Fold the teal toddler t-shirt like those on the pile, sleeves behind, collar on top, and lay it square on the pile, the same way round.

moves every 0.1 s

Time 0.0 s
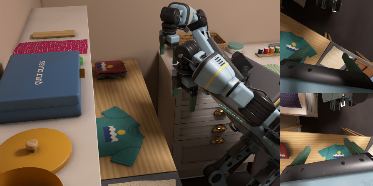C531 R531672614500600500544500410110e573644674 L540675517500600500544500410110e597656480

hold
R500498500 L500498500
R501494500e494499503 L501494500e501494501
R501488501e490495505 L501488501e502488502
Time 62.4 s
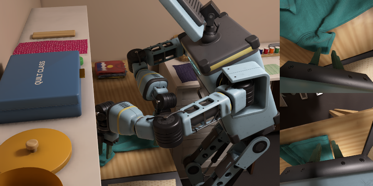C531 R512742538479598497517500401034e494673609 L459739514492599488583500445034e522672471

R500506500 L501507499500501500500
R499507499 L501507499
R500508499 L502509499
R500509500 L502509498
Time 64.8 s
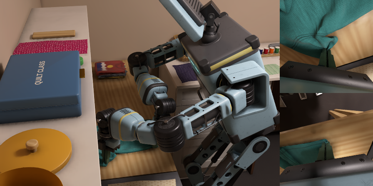C531 R512748538479598497516500401002e495677609 L460747512492599489582500443003e523676470

L500501500
L500501500500500500497
R499502503 L499501501
R499502505 L497501502
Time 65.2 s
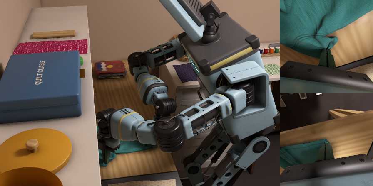C531 R512748538479598497517500401002e495677609 L460747512492599489582500443002e523676470

R498502507 L496501503
R498502507 L496501503
R499502505
hold
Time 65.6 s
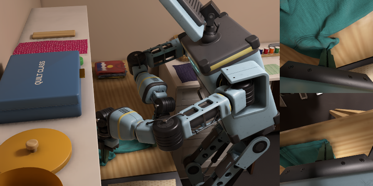C531 R511748540479598497517500401002e494677611 L459747513492599489582500443002e522676472

hold
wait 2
R499500502499500500500 L499494501500502500500
R499499502 L498487502499504500500
R499497502498500499500 L497482503499506501500
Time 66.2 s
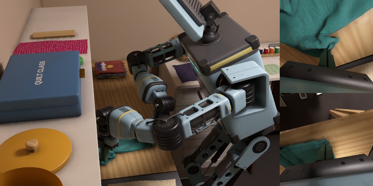C531 R511748541479598496517499401002e494677612 L458744514492599488581500441002e522675472

R500495501497499499500e497495506 L498481505500506501500
R500494502497499500500 L498480505500507500500
R500494502497500500500 L496480506499507500500
R499494502497500499500 L495481508499508500500e496487504
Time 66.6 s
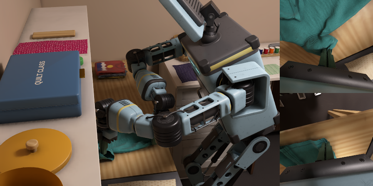C531 R511746541480598492517495402002e493676615 L457736516490599489574500433002e521671472

R499494503496499499500 L496483510499510501500
R499494504496499499500 L496483512499511501500
R500494505495499499500 L496484515499512501500
R499494506494499499500 L495485518499513501500
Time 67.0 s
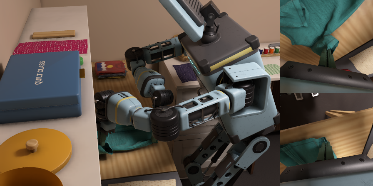C531 R511743543482597485518489402002e491675620 L455728521487598489563500422002e519667474

R499495506494498499500 L495486520499513502500
R499496506495498499500 L495488521499513502500
R499497506495499499500 L496491520499514502500
R499498506494499499500 L496496520500514501500
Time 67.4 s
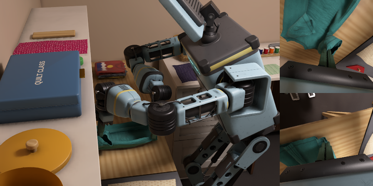C531 R510741546483596477520481404002e490676628 L453723530482598490546500411002e516665479

R499499505494499499500 L496499520500514501500
R499500505495499499500 L496501520500514502500e495498511
R499501505495499500500 L496502519500514502500e496498510
R500501505495499499500 L496503519500514502500e496500510
